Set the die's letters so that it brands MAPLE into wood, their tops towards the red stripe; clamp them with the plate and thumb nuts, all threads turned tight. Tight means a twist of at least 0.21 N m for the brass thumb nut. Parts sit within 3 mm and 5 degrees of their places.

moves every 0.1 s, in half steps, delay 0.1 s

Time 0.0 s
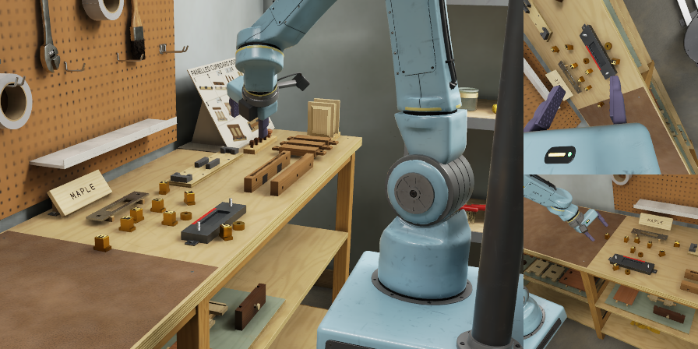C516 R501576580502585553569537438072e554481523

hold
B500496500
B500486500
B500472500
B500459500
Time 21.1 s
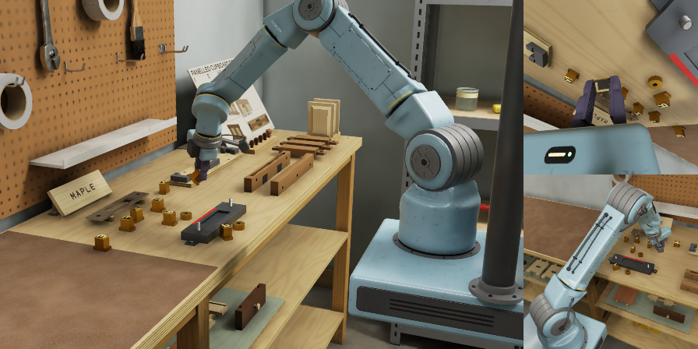C516 R465619647484597520529524407021e533518618

R505494450453578509500
R505496452454576503500
R505496452452578501500
R506496456450576495500
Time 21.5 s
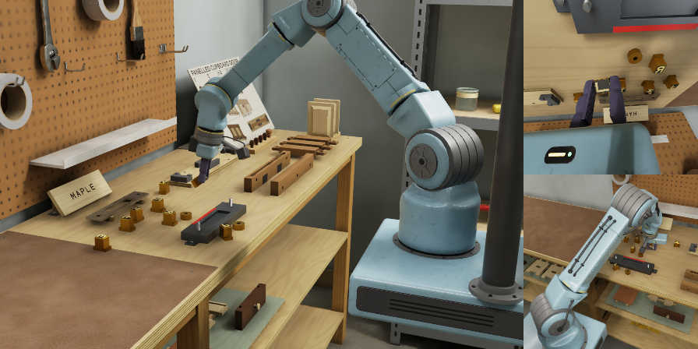C516 R465618637482598498477493403021e536518621

R506498456451576489500
R506498456449574485500e511512523
R508500458449572481500e511514523
R510500461449570475500e505516518
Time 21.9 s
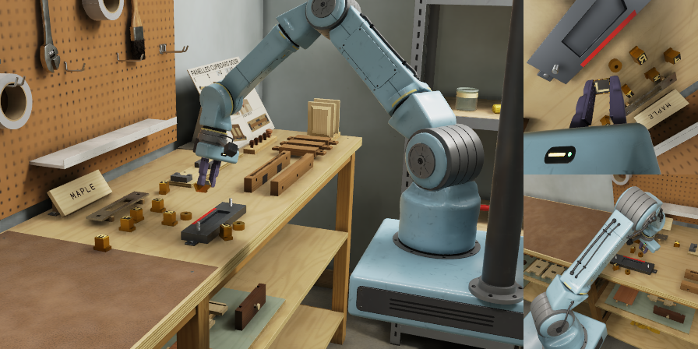C516 R467617626478593469423464447021e539520626

R508502458450568469500
R508502458450564467500
R510504463452560465500
R512508469458550468500
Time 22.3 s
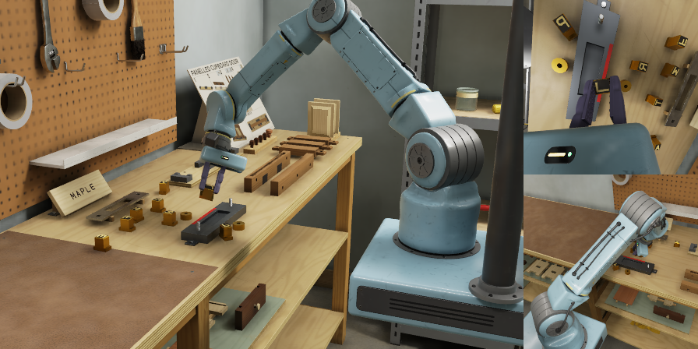C516 R468618618477583449404473499021e539522628

R508514472468536472500
R505524482479524481500
R503528490487512489500
R502522496494506496500
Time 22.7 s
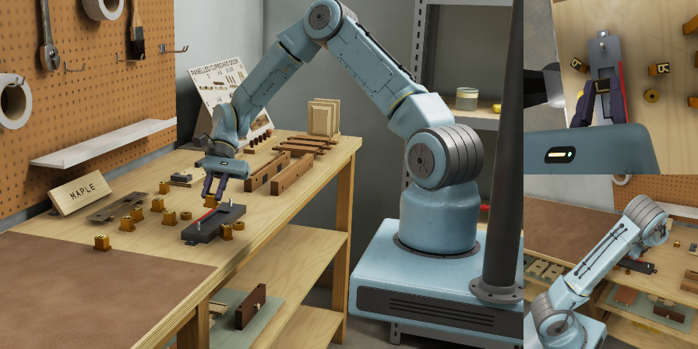C516 R470622611476573436406498533021e537528630

R502514500
R502506500
R500504500
R500502500
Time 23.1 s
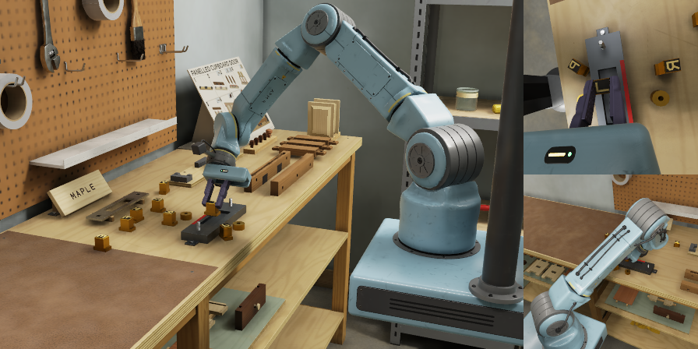C516 R470625611475572435406500535021e537529631

R500502500
hold
hold
hold
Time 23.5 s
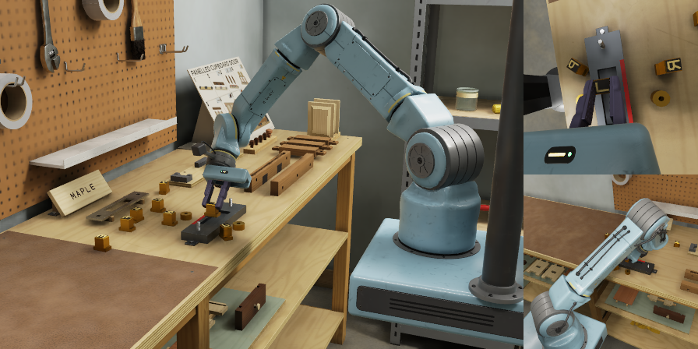C516 R470625611476572435406500535021e537529631

R500500500
R500502502
R500506502
R498508502
R498510500
R500510500
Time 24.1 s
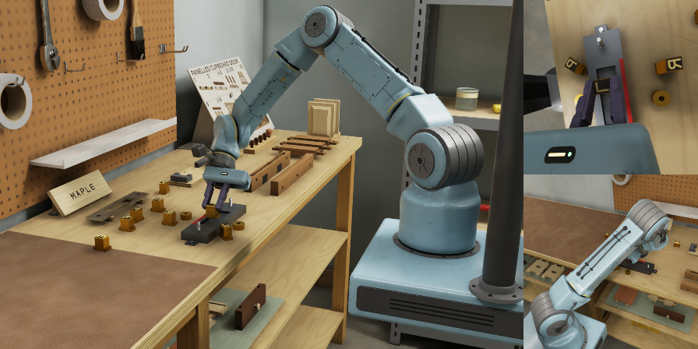C516 R470626611476572435406499535021e536530631

R502510500
R500510500
R500512500
R500510500
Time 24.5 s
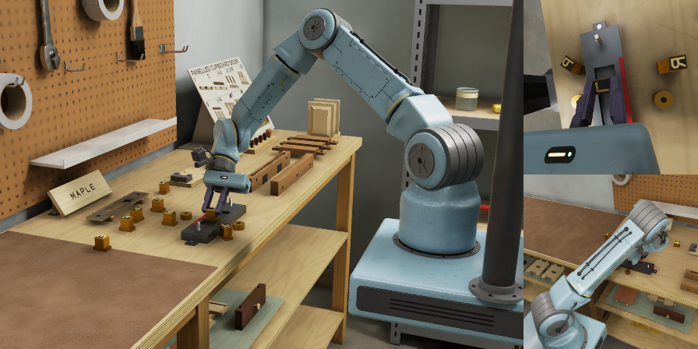C516 R470629611475572435406499535021e535532632

hold
R500502500
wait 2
R500502500500498500510
R500502500500498500508
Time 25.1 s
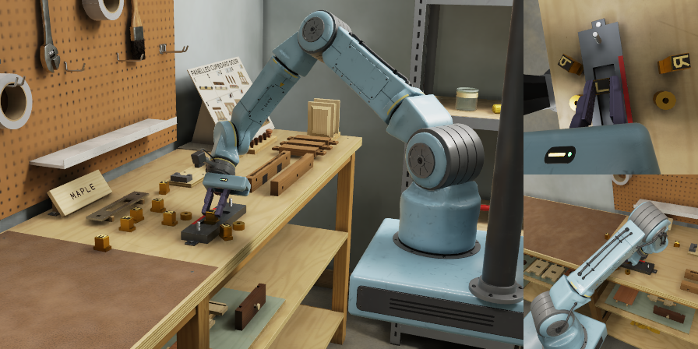C516 R470630611476572435406500535021e535533632

hold
hold
hold
hold
R498494500
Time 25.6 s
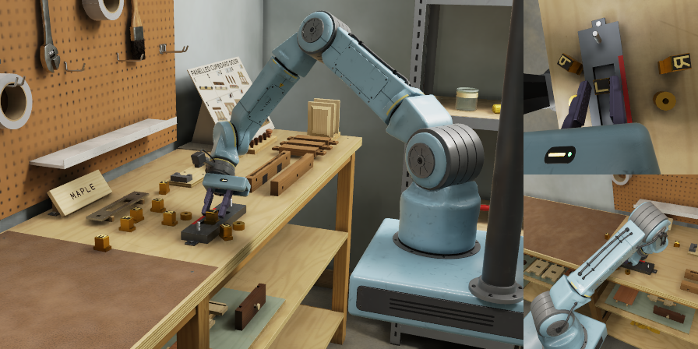C516 R470630611476572435406499534029e535533633

R498484502502500500500
R496470506506496502500
R493462510510490509497
R485470523523472517500e505480488
